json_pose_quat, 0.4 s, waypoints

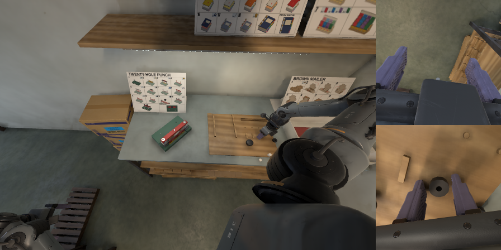R 7 -684 25, 0 0 -100, -43 -90 0, 41. L 604 303 151, 0 0 -100, 58 -82 0, 94. Base. Camera 200 -57 810, 30 -44 -85, -82 -57 0
{"right": {"position": [0.007, -0.684, 0.025], "rotation": [0.001, 0.976, -0.220, -0.001], "gripper": 0.041}, "left": {"position": [0.604, 0.303, 0.151], "rotation": [0.001, -0.953, -0.302, -0.001], "gripper": 0.094}, "base": [0.000, 0.000, 0.000]}

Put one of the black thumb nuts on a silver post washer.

{"right": {"rotation": [0.001, 0.976, -0.220, 0.000], "gripper": 0.001}, "left": {"position": [0.603, 0.303, 0.151]}}
